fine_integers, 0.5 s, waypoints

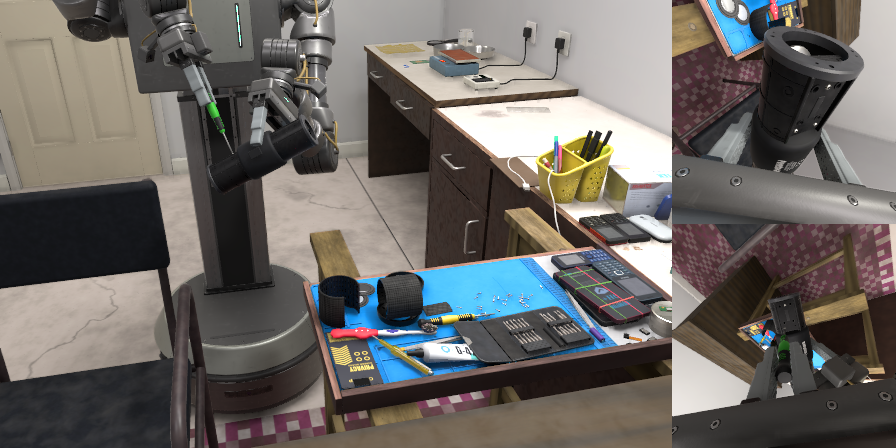R 512 -2 320, 46 29 -84, -87 34 -36, 16. L 571 99 234, 72 -24 -65, 50 -46 73, 69. Camera 1620 47 611, -88 15 -46, 18 98 -3
51229,-229,32024,-15420,20584,-573,1560,57116,9869,23369,21306,11155,7713,6917

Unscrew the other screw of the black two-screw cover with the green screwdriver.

51555,-211,32083,-24750,8777,-5111,0,56991,9752,23595,21237,11105,7633,5035
